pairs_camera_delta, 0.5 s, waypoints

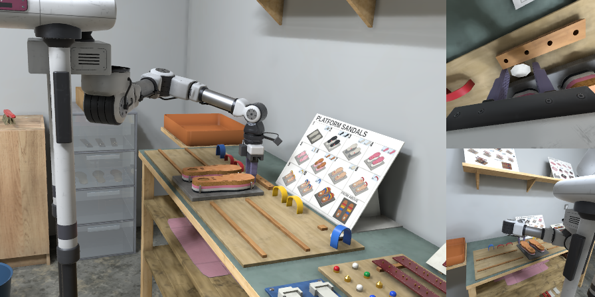R 94 98 1607, -6 97 24, 21 24 -95, 44. Base. Camera 508, 6 -97 -25

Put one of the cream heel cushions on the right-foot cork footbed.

position x=+0 y=+0 z=+0 rotation rx=-0.2 ry=-0.1 rz=+0.4 grip=-14 | base forward=-1 left=+0 turn_left=+0.0
